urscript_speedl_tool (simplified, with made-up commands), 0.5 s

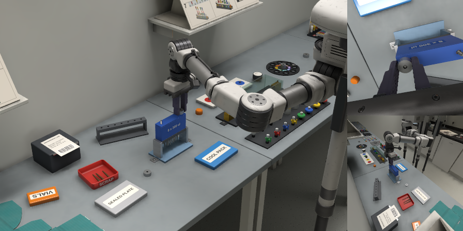R 18 892 1548, 0 100 0, -68 0 -73, 24. Base. Camera 1038, 0 51 86, 100 0 0

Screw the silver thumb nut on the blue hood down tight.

speedl(in_tool([0.000, 0.000, 0.000, 0.00, 0.00, 0.01]), a=5)
rq_move(165)
set_base([0.000, 0.000, 0.000])
